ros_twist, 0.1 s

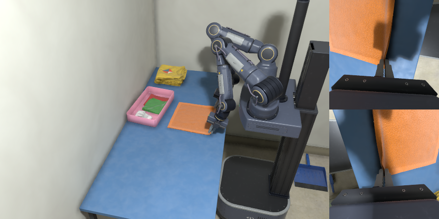R 318 -99 23, 35 5 -94, 94 -1 35, 4. L 316 144 22, 34 -4 -94, -94 0 -34, 3. Base. Camera 188 1443 1159, 24 -76 -60, -96 -28 -3

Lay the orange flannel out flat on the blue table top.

right_twist: {linear: {x: 0.000, y: 0.000, z: 0.000}, angular: {x: 0.00, y: 0.00, z: 0.00}}
right_gripper: {position: 0.000}
left_twist: {linear: {x: -0.010, y: 0.005, z: -0.002}, angular: {x: 0.00, y: 0.00, z: 0.00}}
left_gripper: {position: 0.005}
cmd_vel: {linear: {x: 0.000, y: 0.000}, angular: {z: 0.00}}
